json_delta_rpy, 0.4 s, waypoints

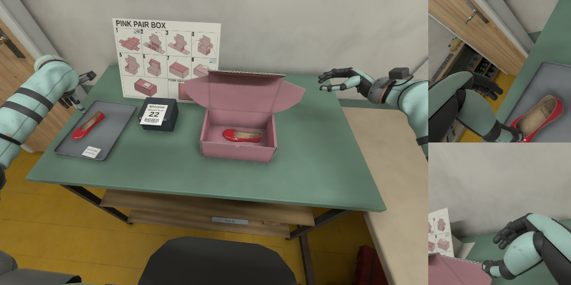R 585 -257 1077, 15 90 -40, 99 -16 0, 30, tips 13 18 104, 18 60 105, 3 61 105. L 540 545 954, 1 3 -100, -36 -93 -3, 60, tips 12 -3 104, 18 -76 105, 4 -75 105. Base. Head 6 50. Camera 110 8 1407, 58 6 -81, 10 -100 -1

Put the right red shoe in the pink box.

{"right": {"position": {"x": 0.2, "y": 0.2, "z": -0.1}, "thumb": {"thumb_x": 0.1, "thumb_y": -0.2, "thumb_z": 0.0}, "index": {"index_x": 0.0, "index_y": -0.3, "index_z": 0.0}, "middle": {"middle_x": 0.1, "middle_y": -0.3, "middle_z": 0.0}}, "left": {"position": {"x": -0.3, "y": 2.5, "z": -86.8}, "thumb": {"thumb_x": 0.2, "thumb_y": -0.3, "thumb_z": 0.8}, "index": {"index_x": 0.0, "index_y": -0.2, "index_z": 0.0}, "middle": {"middle_x": 0.0, "middle_y": -0.2, "middle_z": 0.0}}, "base": {"forward": 0.1, "left": 0.1, "turn_left": 0.0}}
